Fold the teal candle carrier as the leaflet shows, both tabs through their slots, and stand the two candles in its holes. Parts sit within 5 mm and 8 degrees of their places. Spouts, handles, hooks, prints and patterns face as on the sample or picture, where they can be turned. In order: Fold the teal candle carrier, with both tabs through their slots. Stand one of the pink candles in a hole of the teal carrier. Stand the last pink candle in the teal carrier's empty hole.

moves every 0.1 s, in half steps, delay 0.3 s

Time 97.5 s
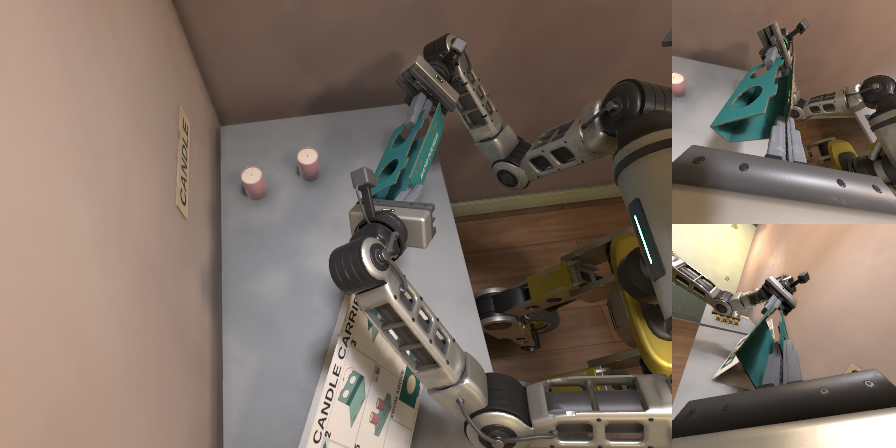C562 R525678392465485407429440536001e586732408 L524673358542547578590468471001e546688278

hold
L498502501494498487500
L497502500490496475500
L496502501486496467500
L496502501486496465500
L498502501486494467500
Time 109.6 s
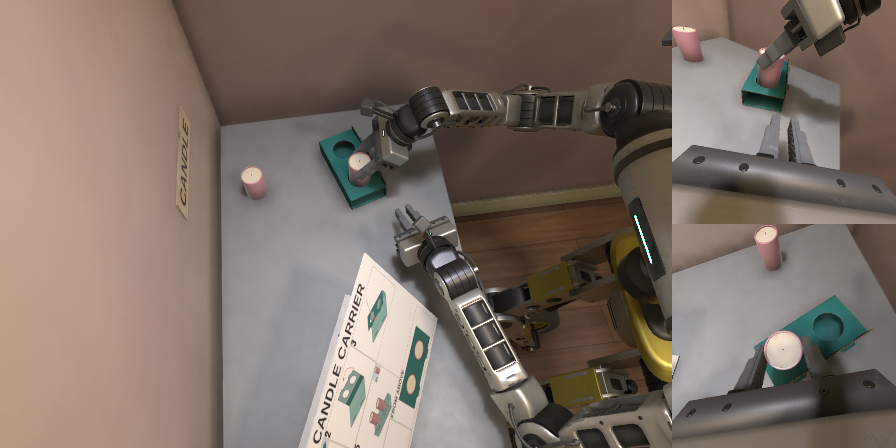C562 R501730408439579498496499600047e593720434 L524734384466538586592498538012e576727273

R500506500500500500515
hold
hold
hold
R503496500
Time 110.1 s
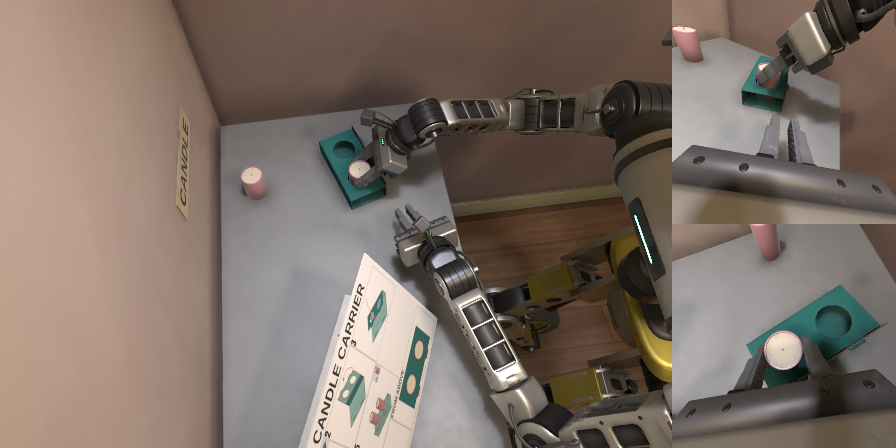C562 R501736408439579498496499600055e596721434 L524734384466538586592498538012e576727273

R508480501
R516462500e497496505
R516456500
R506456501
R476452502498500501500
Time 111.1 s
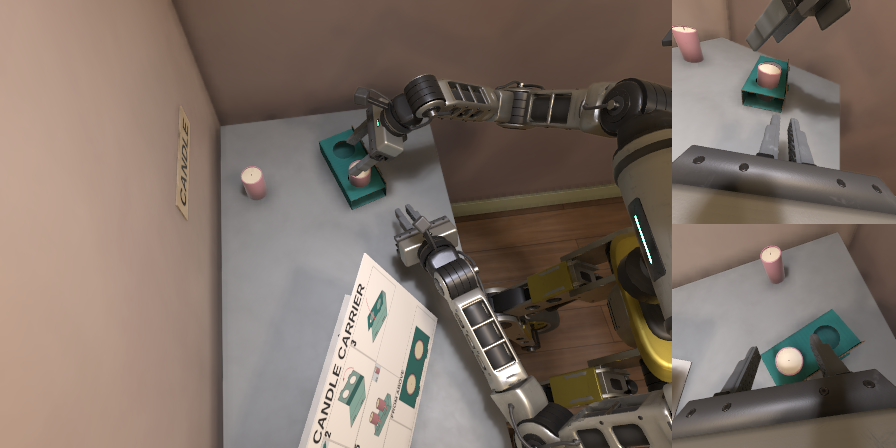C562 R496720408439579497496500600069e587717434 L524734384466538586592498538012e576727274

R391492497499498506500e430468457
R391506497499500506500e437466456
R398528496499500506500
R411546496e459468469
R436550498501500504500e475478482
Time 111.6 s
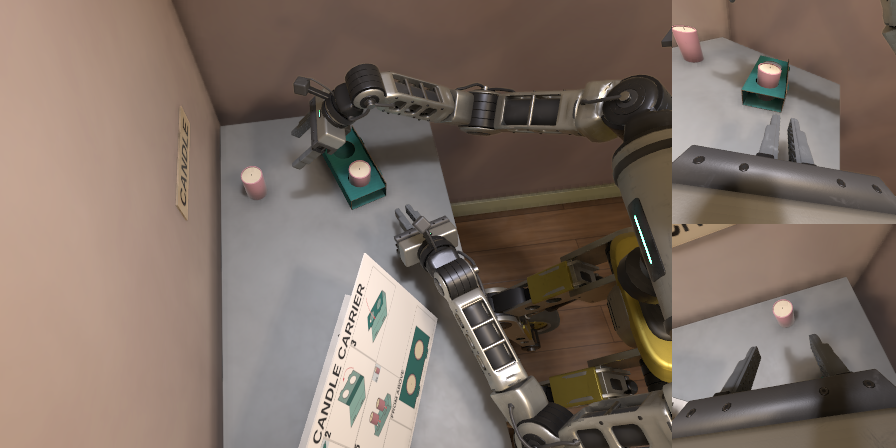C562 R467713407435576496494501600069e565708425 L524734384466538586592498538012e576727274

R462542501e487492485
R484528500
hold
hold
R500502500
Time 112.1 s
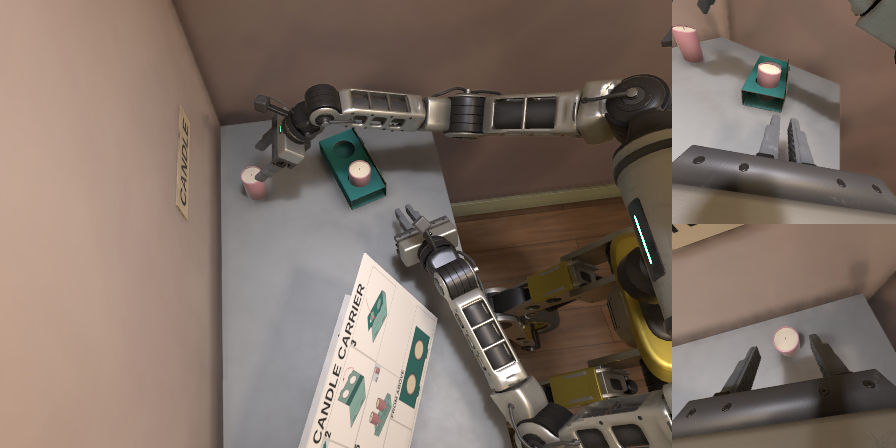C562 R449723407434575496494500600069e555701417 L524734384466538586592498538012e576727274

R497504500
R492514499
R483528498
R476546496
R472556497
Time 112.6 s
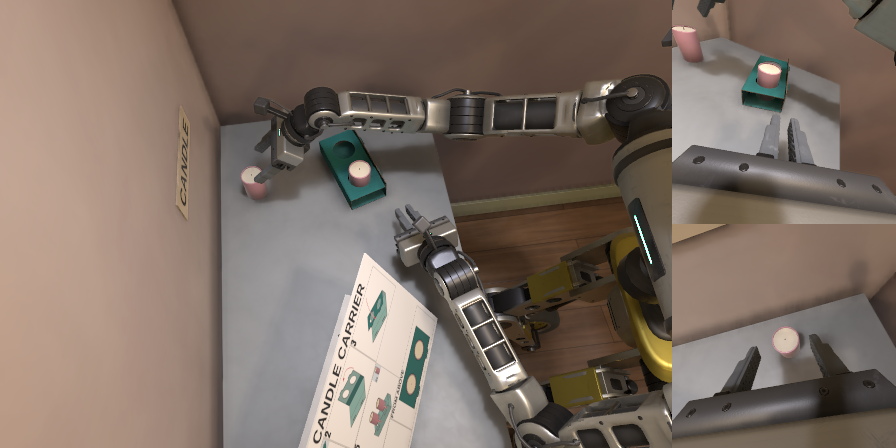C562 R448724407433574496494500600069e555701416 L524734384466538586592498538012e576727274

R477546498
R486526499e491488492
R494510499e497490503
hold
hold
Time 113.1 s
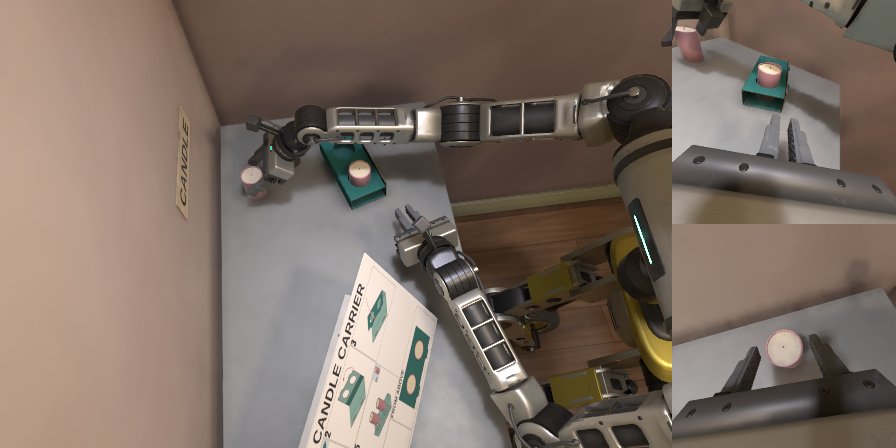C562 R442736406433574496494500600069e551700410 L524734383466538586592498538012e576727274

R500500500500500500460
R500500500500500500460
R500500500500500500460
R500500500500500500490
R500498500500500500490
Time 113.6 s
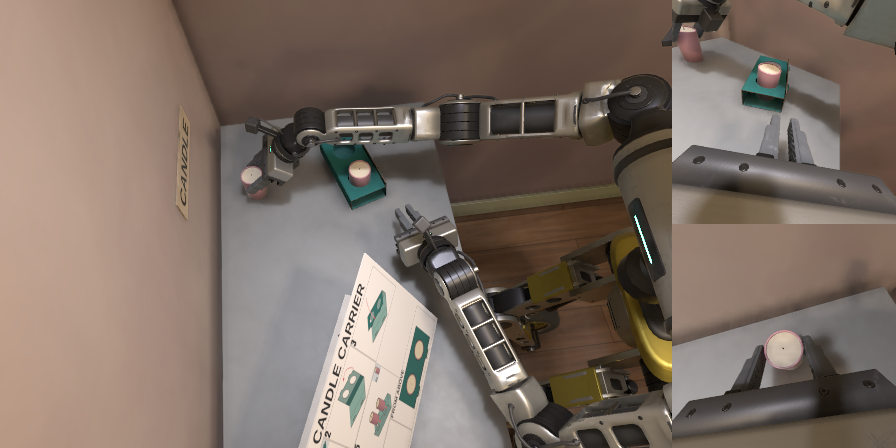C562 R442737406433574496494500600047e551698411 L524734384466538586592498538012e576727274

R500488500500500500490
R503474500
R512450505500502500500
R526432512500504500500
R549428522500506500500
R571432529500510500500
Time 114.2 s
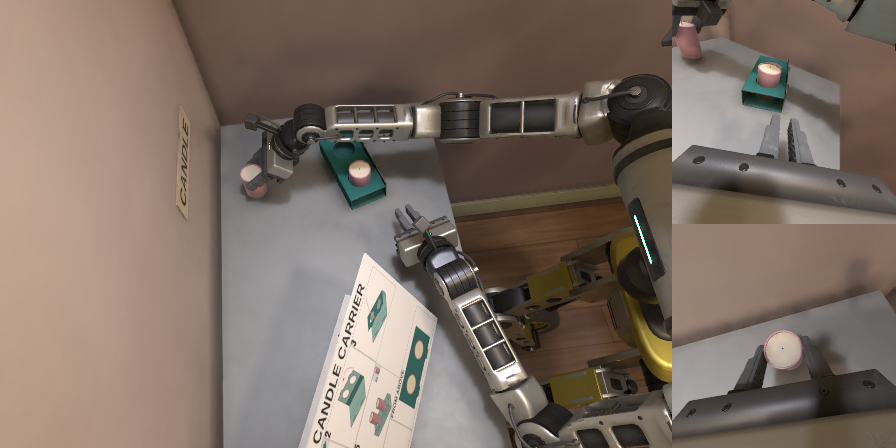C562 R443733406433574496494500600047e551698411 L524734384466538586592498538012e576727273

R586442538500512500500e551522562
R593454540499514498500
R597466542499516498500
R600476542500516500500
R601490543500514500500
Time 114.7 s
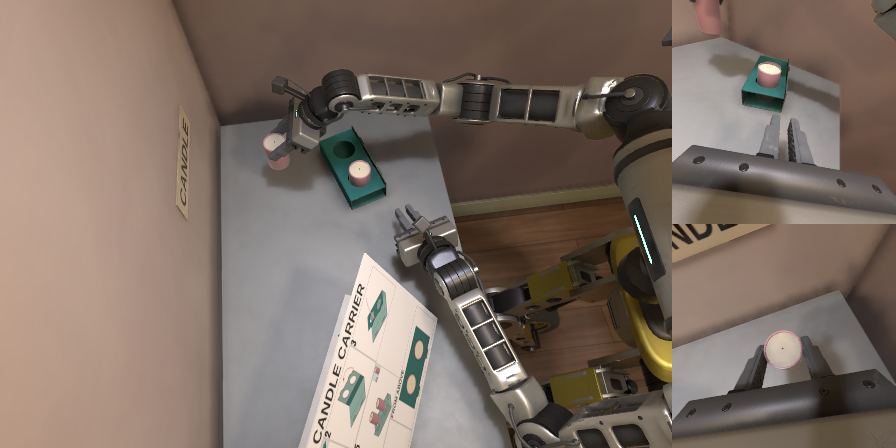C562 R460715414433574502503500600047e560701425 L524734384466538586592498538012e576727273

R600504542499514498500
R581524534499512498500e574510540
R557540525500510500500
R530542514
R512532505
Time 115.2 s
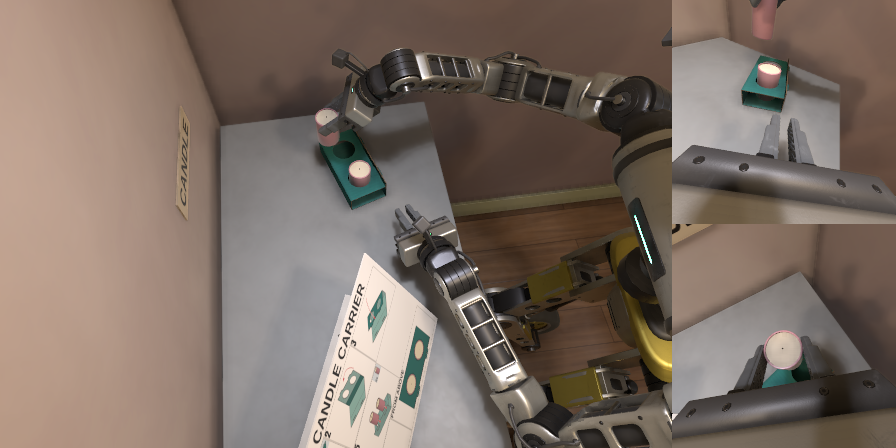C562 R487712425434574511517500599047e580704442 L524734384466538586592498538012e576727273

R504516502
hold
hold
hold
R500508500
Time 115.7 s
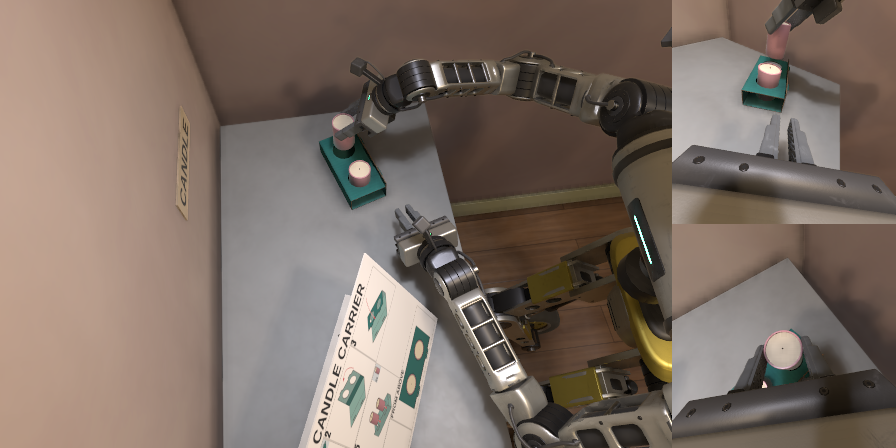C562 R493720428434574513520500598047e591707445 L524734383466538586592498538012e576727273

R498520501502500499500
R498536501
R500550500
R500556500
R500552500
R502536499
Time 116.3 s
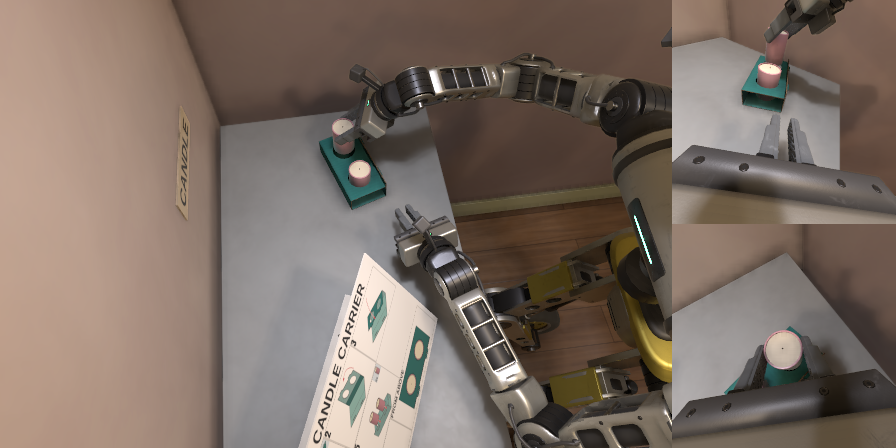C562 R492725428435574514520500598047e592708445 L524734384466538586592498538012e576727274

R502520499
R500508500
R500504500499500498515
R500502500
R500500500500500500500
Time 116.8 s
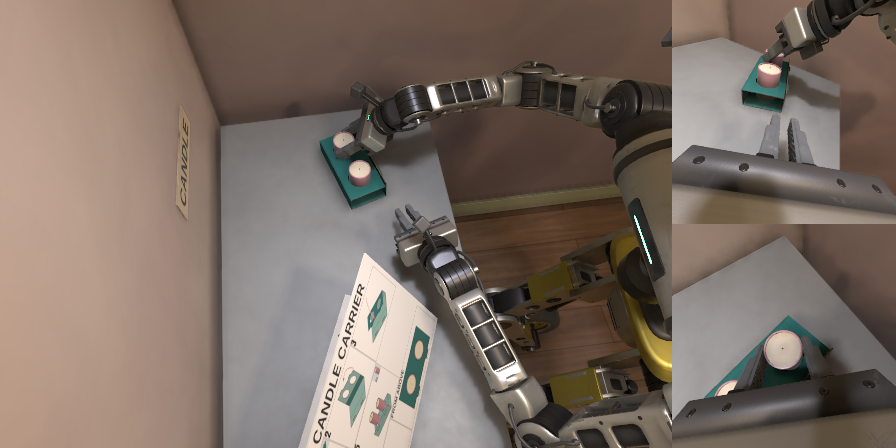C562 R493736428435574514520500598047e595711443 L524734384466538586592498538012e576727274

hold
R502496499
R513476497
R525450495
R532428494
R536414493
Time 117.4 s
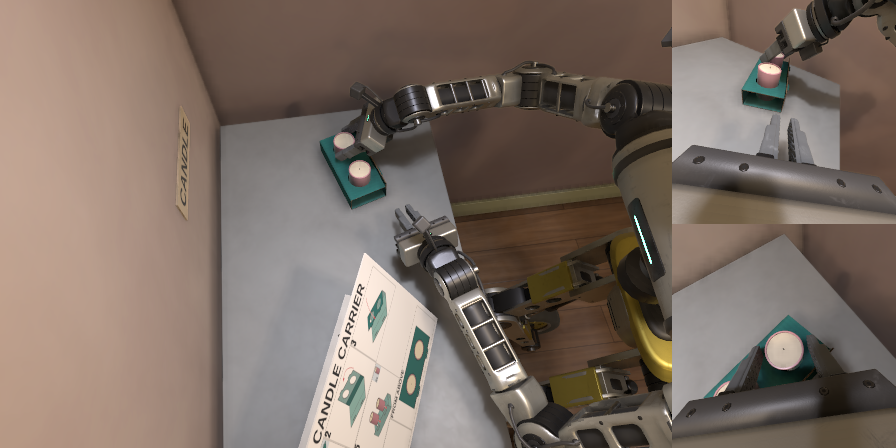C562 R493736428435575513520500598062e595711443 L524734384466538586592498538012e576727274

R532418494
R525434495
R512462498
hold
hold
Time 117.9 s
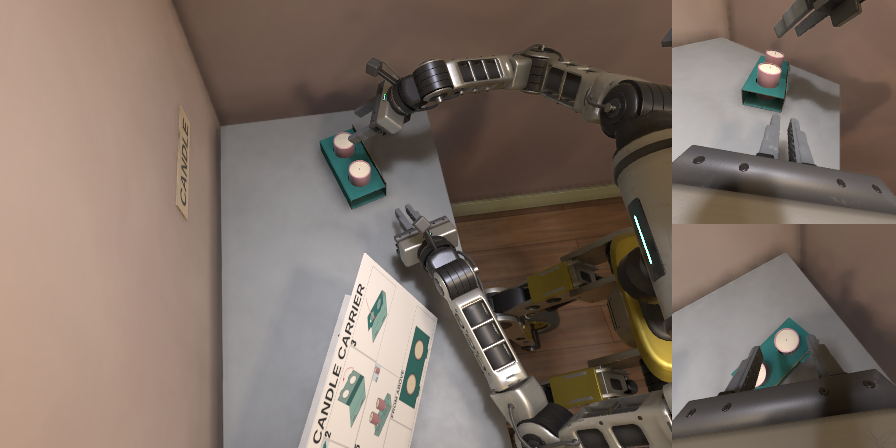C562 R501717426435575513520500598062e596704449 L524734384466538586592498538012e576727274

hold
hold
hold
hold
hold
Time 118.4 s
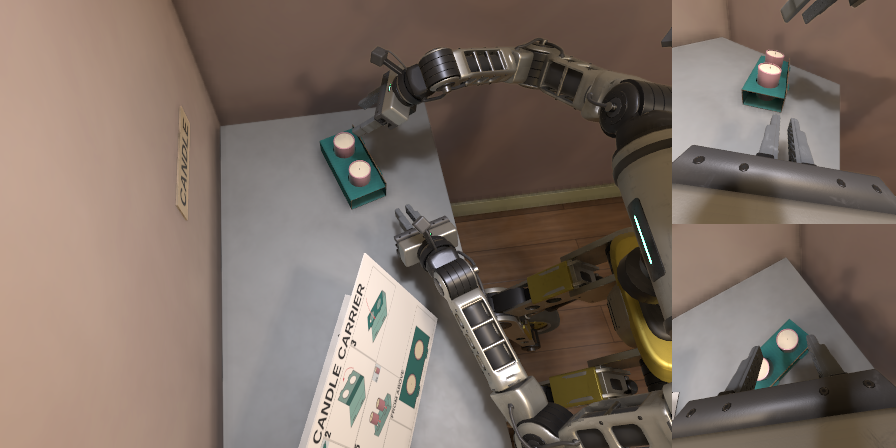C562 R502712426435575513520500598062e595702450 L524734383466538586592498538012e576727274

hold
hold
hold
hold
hold
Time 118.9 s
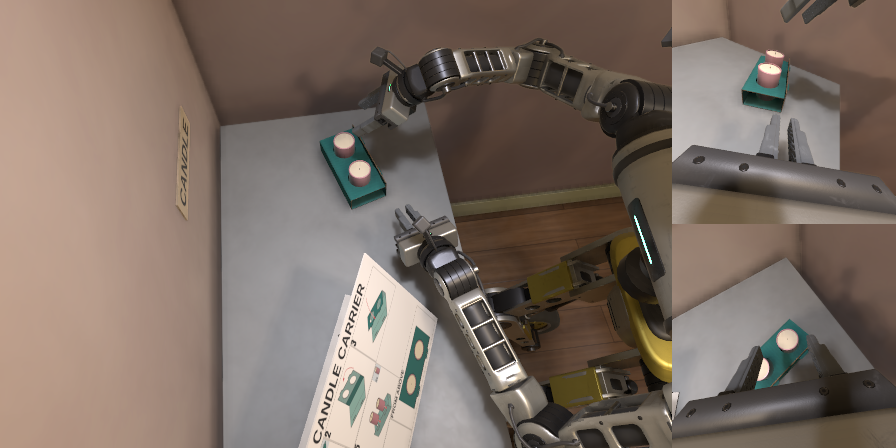C562 R502712426435575513520500598062e595702450 L524734384466538586592498538012e576727274

done
